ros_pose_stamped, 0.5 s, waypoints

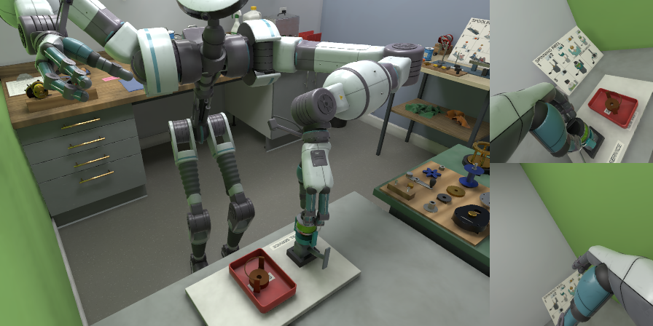R 595 -348 519, 57 73 -38, 82 -54 19, 119, tips 21 -14 152, 30 130 154, 6 130 155. L 724 49 175, -1 -1 -100, -97 23 1, 38, tips 22 -29 153, 33 -87 155, 9 -87 154. Base. Camera 1271 -335 735, -78 31 -54, 37 93 0
right_pose: {position: {x: 0.5950, y: -0.3477, z: 0.5191}, orientation: {x: -0.707, y: -0.439, z: -0.521, w: 0.189}}
right_gripper: {position: 0.1190}
right_thumb: {thumb_x: 0.0214, thumb_y: -0.0136, thumb_z: 0.1519}
right_index: {index_x: 0.0299, index_y: 0.1296, index_z: 0.1536}
right_middle: {middle_x: 0.0058, middle_y: 0.1303, middle_z: 0.1545}
left_pose: {position: {x: 0.7242, y: 0.0487, z: 0.1747}, orientation: {x: 0.619, y: -0.785, z: 0.002, w: 0.009}}
left_gripper: {position: 0.0381}
left_thumb: {thumb_x: 0.0217, thumb_y: -0.0287, thumb_z: 0.1531}
left_index: {index_x: 0.0334, index_y: -0.0873, index_z: 0.1547}
left_middle: {middle_x: 0.0092, middle_y: -0.0872, middle_z: 0.1544}
base: {forward: 0.0000, left: 0.0000, turn_left: 0.000}

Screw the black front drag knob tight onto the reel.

right_pose: {position: {x: 0.5955, y: -0.3488, z: 0.5173}, orientation: {x: -0.708, y: -0.433, z: -0.524, w: 0.191}}
right_thumb: {thumb_x: 0.0212, thumb_y: -0.0135, thumb_z: 0.1519}
right_middle: {middle_x: 0.0057, middle_y: 0.1302, middle_z: 0.1545}
left_pose: {position: {x: 0.7227, y: 0.0450, z: 0.1727}, orientation: {x: 0.870, y: -0.493, z: -0.002, w: 0.001}}
left_gripper: {position: 0.0280}
left_thumb: {thumb_x: 0.0217, thumb_y: -0.0337, thumb_z: 0.1531}
left_index: {index_x: 0.0334, index_y: -0.0823, index_z: 0.1547}
left_middle: {middle_x: 0.0092, middle_y: -0.0822, middle_z: 0.1544}
base: {forward: 0.0001, left: 0.0000, turn_left: 0.000}
